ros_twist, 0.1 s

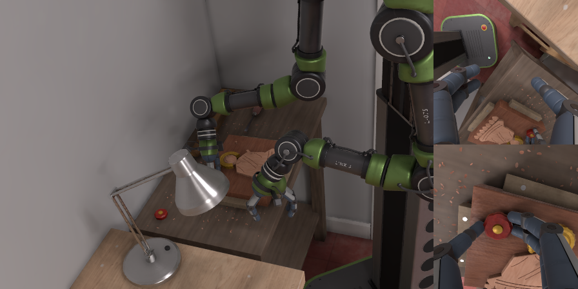R 419 -317 58, -1 -2 -100, -33 -94 2, 34, tips 0 -39 145, 12 11 146, -12 14 146. L 336 28 160, -1 -1 -100, 99 -17 -1, 75, tips 0 47 145, 12 -45 147, -12 -45 146. Base. Camera 631 1034 1275, -14 -77 -63, -94 30 -16

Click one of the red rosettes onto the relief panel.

right_twist: {linear: {x: 0.014, y: 0.024, z: -0.001}, angular: {x: 0.00, y: 0.00, z: 0.00}}
right_gripper: {position: 0.020}
right_thumb: {thumb_x: 0.000, thumb_y: -0.070, thumb_z: 0.000}
right_index: {index_x: 0.000, index_y: 0.040, index_z: 0.010}
right_middle: {middle_x: 0.000, middle_y: 0.050, middle_z: 0.010}
left_twist: {linear: {x: 0.000, y: 0.000, z: 0.000}, angular: {x: 0.00, y: 0.00, z: 0.00}}
left_gripper: {position: 0.074}
left_thumb: {thumb_x: 0.000, thumb_y: 0.000, thumb_z: 0.000}
left_index: {index_x: 0.000, index_y: 0.000, index_z: 0.000}
left_middle: {middle_x: 0.000, middle_y: 0.000, middle_z: 0.000}
cmd_vel: {linear: {x: 0.000, y: 0.000}, angular: {z: 0.00}}
